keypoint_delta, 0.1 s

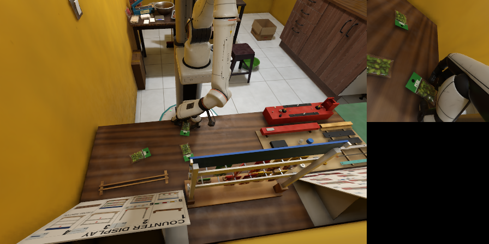R 22 738 536, 1 100 9, -98 0 18, 32, tips 22 29 160, 22 104 162, 9 62 106, -14 57 94, -30 55 84. Base. Camera 743, 1 79 61, 100 -1 0

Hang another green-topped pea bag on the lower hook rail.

R500506501495499500506499498t501504495i501496495m499500500r500500500l500500500 B500500500
